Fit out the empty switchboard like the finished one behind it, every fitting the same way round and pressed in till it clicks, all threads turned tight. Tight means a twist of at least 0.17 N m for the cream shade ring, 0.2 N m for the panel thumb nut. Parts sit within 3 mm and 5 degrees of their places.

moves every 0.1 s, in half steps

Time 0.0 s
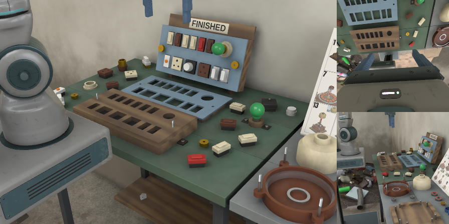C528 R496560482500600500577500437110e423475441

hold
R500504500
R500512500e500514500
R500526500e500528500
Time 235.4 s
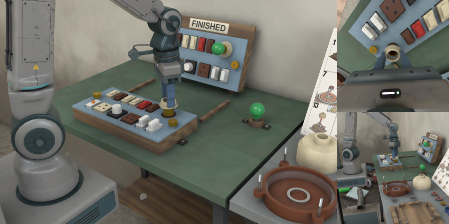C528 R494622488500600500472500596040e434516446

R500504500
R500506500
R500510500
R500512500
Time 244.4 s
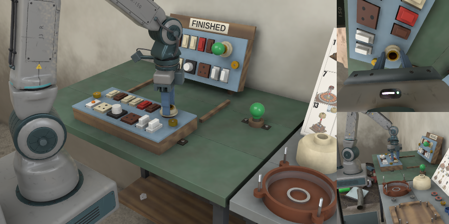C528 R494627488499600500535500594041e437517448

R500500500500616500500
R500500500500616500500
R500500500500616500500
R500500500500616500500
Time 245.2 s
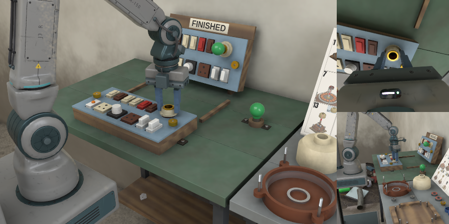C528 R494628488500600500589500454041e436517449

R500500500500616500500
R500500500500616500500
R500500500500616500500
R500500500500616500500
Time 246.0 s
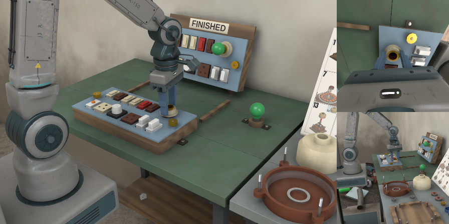C528 R494628488500600500445500417041e435517451

R500500500500616500500
R500500500500618500500
R500500500500618500500
R500500500500616500500
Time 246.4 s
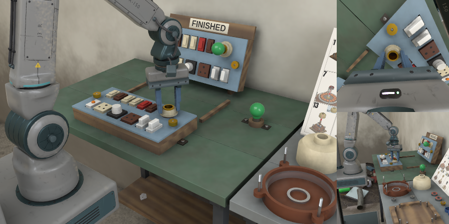C528 R494628488500600500401500487041e435517451

R500500500500616500500
R500500500500616500500
R500500500500608500500
R500500500500570500500
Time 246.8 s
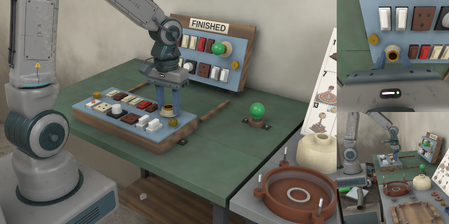C528 R494628488499600500423500563041e434517452

hold
hold
R500500500500500500500
R500500500500494500511
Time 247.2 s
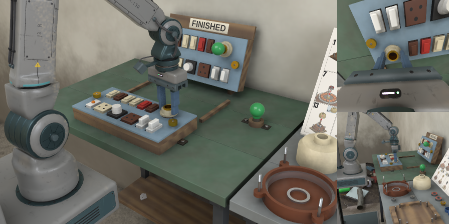C528 R494628488499600500431500572041e434517452

R500500500500454500500
R500500500500412500500
R500500500500392500500
R500500500500388500500
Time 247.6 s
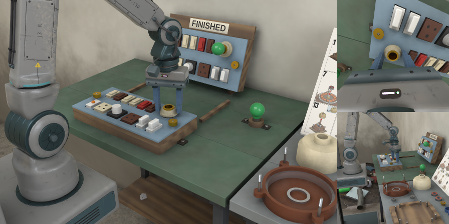C528 R494628489500600500402500518052e435517452

R500500500500386500500
R500500500500386500500
R499500498501386502500
R500500500501386502500
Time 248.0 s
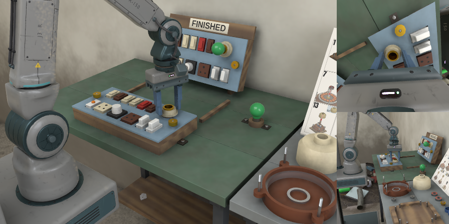C528 R494628488499600500420499440052e435517451

R500500500500386500500
R500500500500388500500
R500500500500388500500
R500500500500386500500
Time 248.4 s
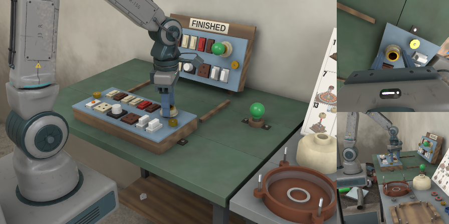C528 R494628488500600500489500401052e435517451

R500500500500386500500
R500500500500386500500
R502500499500386500500
R500500500500386500500
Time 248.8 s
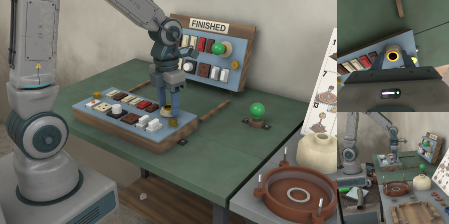C528 R494628488500600500566500425052e436517450

R500500500500388500500
R500500500500388500500
R500500500500386500500
R500500500500386500500
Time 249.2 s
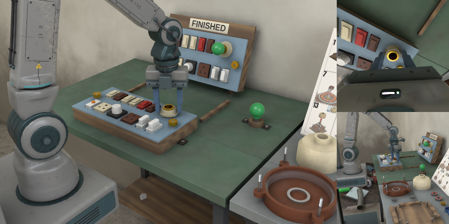C528 R494628488500600500600500497052e436517449

R500500500500386500500
R500500500500388500500
R500500500500388500500
R500500500500386500500
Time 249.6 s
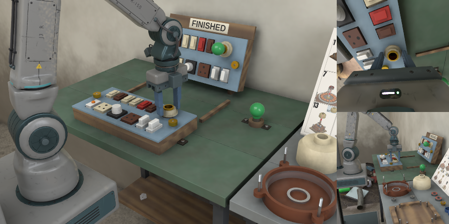C528 R494628488499600500570501571052e437517449

R500500500500386500500
R500500500500394500500
R500500500500432500500
hold
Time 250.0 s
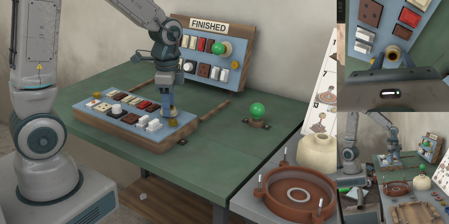C528 R494628488499600500518501598052e437517449

hold
hold
R500498500500546500477
R500498500500592500500
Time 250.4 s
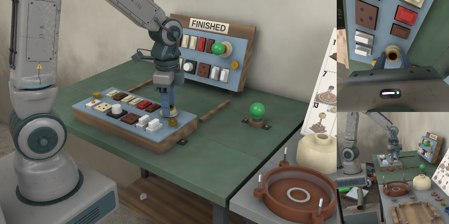C528 R494628488499600500537501593041e437517449

R500500500502612499500
R500500500500612500500
R500500500500614500500
R500500500500614500500
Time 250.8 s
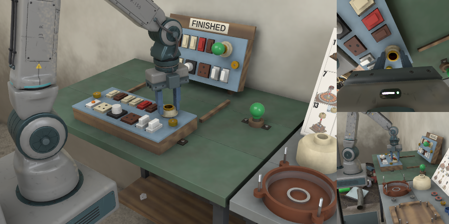C528 R494628488500600500593500536041e436517449

R500500500500614500500
R500500500500608500500
R500500500500584500500
R500500500500556500500
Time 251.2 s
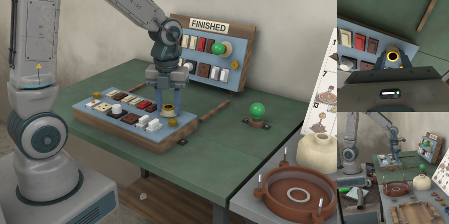C528 R494628488500600500595500469041e436517450

R500500500500540500500
R500500500500538500500
R500500500500538500500
R500500500500542500500
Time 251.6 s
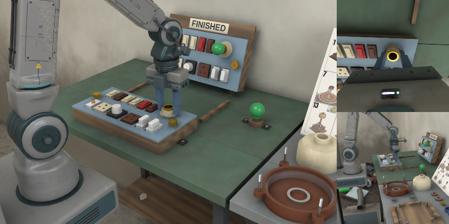C528 R494628488500600500583500444041e436517450

R500500500500568500500
R500500500500596500500
R500500500500610500500
R500500500500608500500
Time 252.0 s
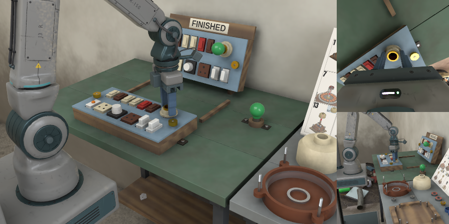C528 R494628488500600500529500404041e436517450

R500500500500582500500
R500500500500556500500
R500500500500542500500
R500500500500538500500
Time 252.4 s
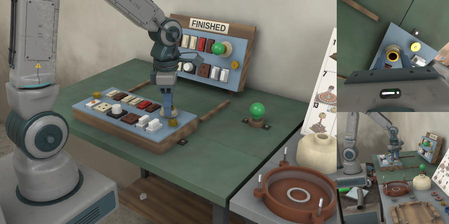C528 R494628488500600500488500401041e435517451

R500500500500536500500e503500494
R500500500500542500500
R500500500500568500500
R500500500500596500500
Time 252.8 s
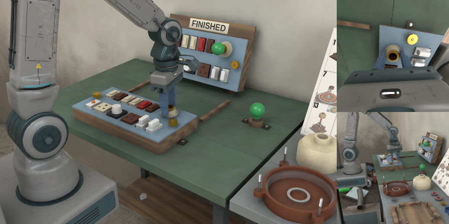C528 R494628488500600500449500414041e436517450

R500500500500610500500
R500500500500614500500
R500500500500614500500
R500500500500482500500
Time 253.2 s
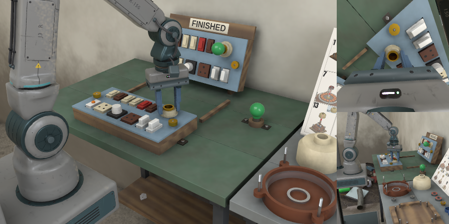C528 R494628488500600500404500471041e435517451

hold
R500500500500456500500
hold
hold
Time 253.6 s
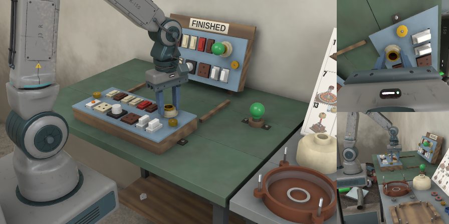C528 R494628488500600500418500443040e436517450

R500500500500528500500
R500500500500554500500
R500500500500544500500
hold
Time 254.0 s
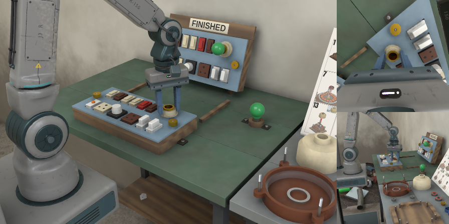C528 R494628489500600500406500465040e435517451

hold
hold
R500500500500516500500
R500500500500530500500
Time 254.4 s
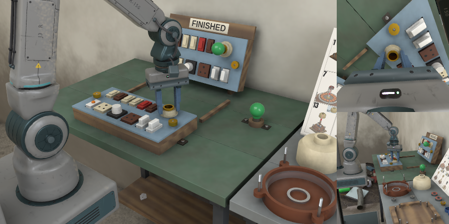C528 R494628489500600500405500469040e435517451

R500500500500524500500
hold
hold
R500500500500512500500
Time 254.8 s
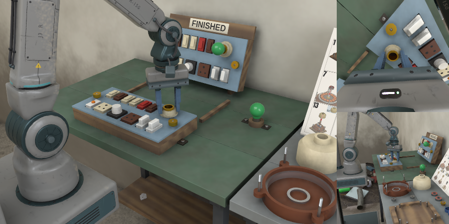C528 R494628489500600500402500480040e435517451

R500500500500518500500
R500500500500516500500
hold
hold
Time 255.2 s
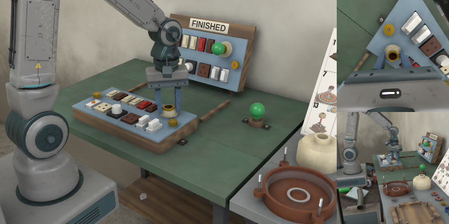C528 R494628489500600500401500488040e435517451

R500500500500502500517
hold
hold
hold
R502496499
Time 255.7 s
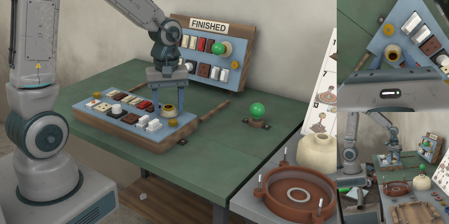C528 R494628489500600500401500488057e435517451

R504480500500498500500
R513464499500496500500
R542456501
R574458501500500500500
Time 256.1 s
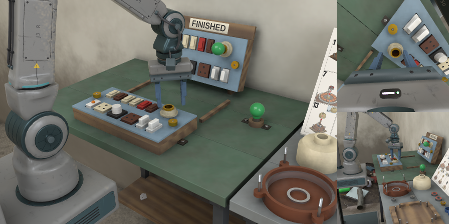C528 R498622489500600500401500487057e435517450

R602464501
R613472500500502500500
R618482501
R618490501
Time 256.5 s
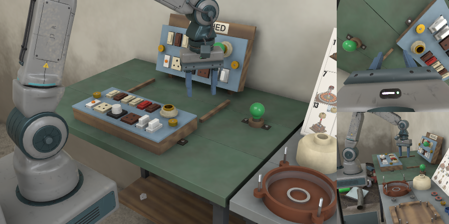C528 R521616489499600500401499488057e448521457

R620496500500502500500
R618500501
R609508502
R598514502
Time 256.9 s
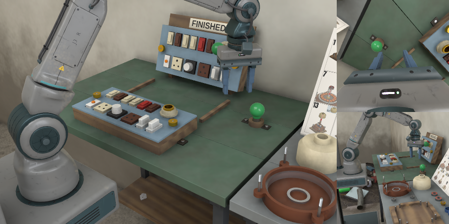C528 R545616489499600500401499489057e466531464

R574520501501502497500
R551524501
R526520501
R512516500
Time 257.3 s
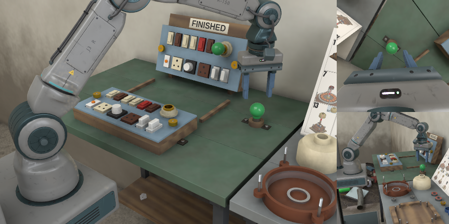C528 R557620490499600500401499489057e476539467

R503510501
hold
hold
hold
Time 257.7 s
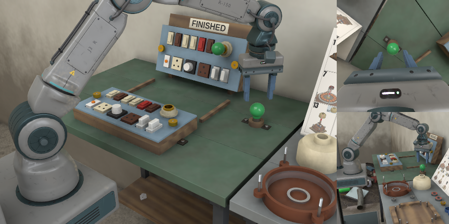C528 R558622490500600500401500489057e476539467

R499516498
R501536497
R501548497
R500546500
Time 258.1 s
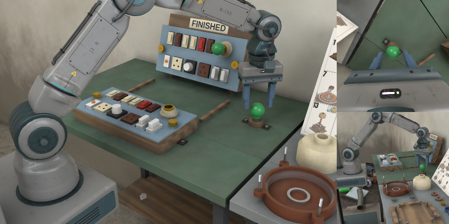C528 R558629489500600500401500490057e478541468

R500536500
R500524500
R500512500
hold
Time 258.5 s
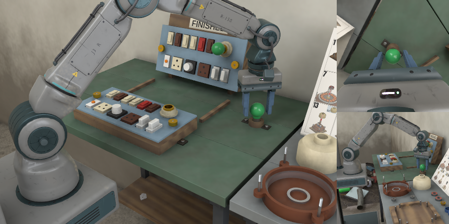C528 R558633489500600500401500490057e479542469

hold
R500500500500500500476
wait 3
R500500500500500500492
hold
hold
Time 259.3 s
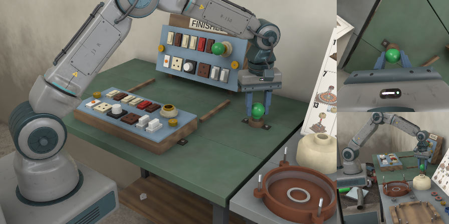C528 R558633489500600500401500490039e479542469

R500478500
R495456499
R471434498
R444428500
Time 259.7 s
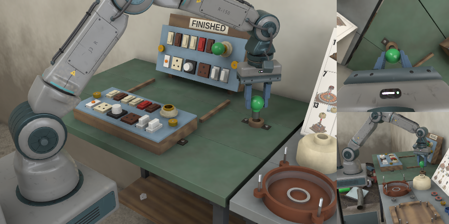C528 R556626489500600500401500489039e475538467

R412434500e421436471
R389448499
R377460499
R373468499
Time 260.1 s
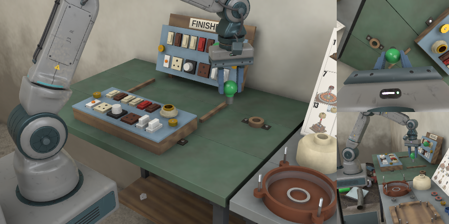C528 R534614489500600500401500489039e457525461

R373476499
R373482499
R382490499
R395500498
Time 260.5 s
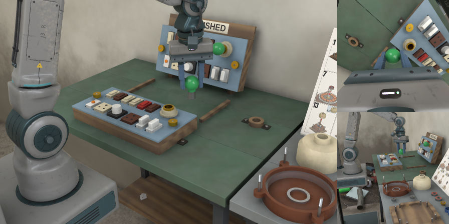C528 R508610489501600500401501489039e437517451

R418510498
R443518501
R466518501
R484516500
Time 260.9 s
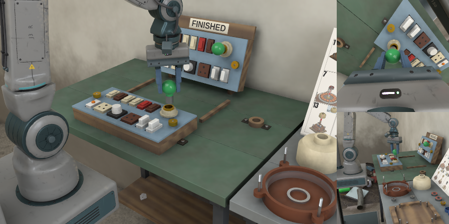C528 R495613488500600500401500489039e429515445

R496510500
hold
hold
hold
hold
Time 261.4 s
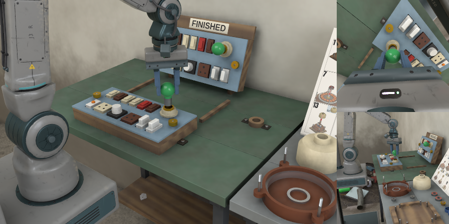C528 R494614488500600500401500489039e429515445

R501502502
R501506502
R500510500
R500512500
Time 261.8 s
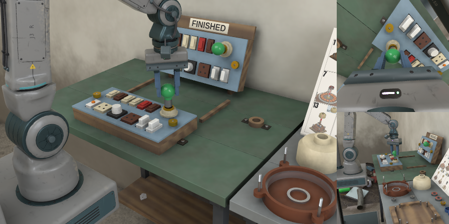C528 R494616489500600500401500489039e430515446

R500512500
R500512500
R500512500
R500512500
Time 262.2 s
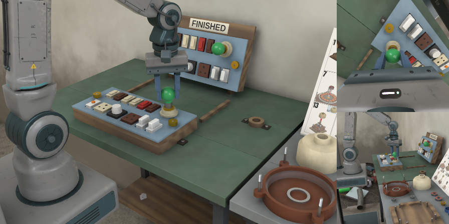C528 R494618489500600500401500489039e431516447

R500512500
R500510500
R500510500
R500510500
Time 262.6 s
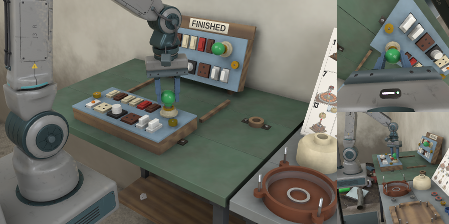C528 R494621489500600500401500489039e432516448

R500512500
R500512500
R500518500
R500522500
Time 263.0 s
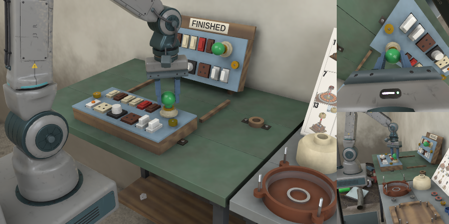C528 R494621488500600500401500489039e432516448

R500526500
R500530500
R498536501
R501502502
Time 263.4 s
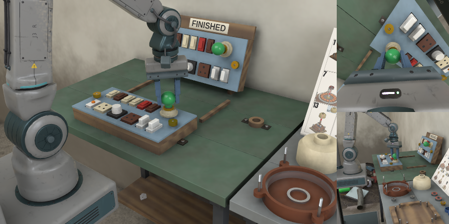C528 R494622489501600500401501489039e432516448

hold
hold
hold
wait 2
R498496501
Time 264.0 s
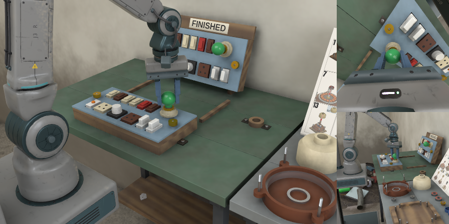C528 R494622488500600500401500489039e432516448

hold
hold
R500500500500500500500
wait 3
R500500500500500500521
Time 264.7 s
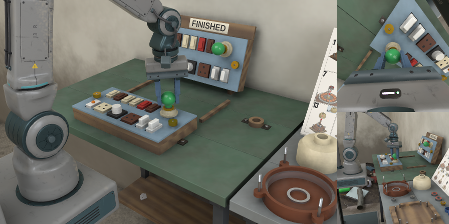C528 R494622488501600500401501489039e432516448

hold
hold
hold
R500492500
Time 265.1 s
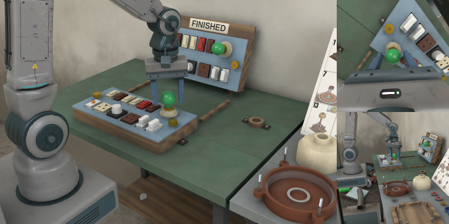C528 R494622489501600500401501489060e432516448

R500474500
R502452496
R511428487
R525416472
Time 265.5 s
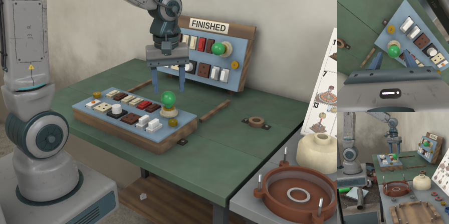C528 R495612488501600500401501489060e429515445

R546418451
R561432433501500502500
R569444424
R571454423
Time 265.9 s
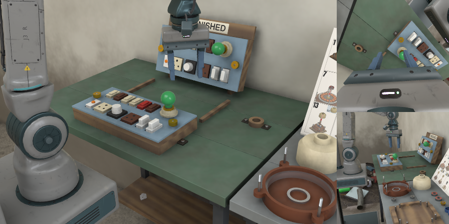C528 R509596473500600501401500489060e429515442

R568468426498500501500
R562484435
R547502450
R529514467
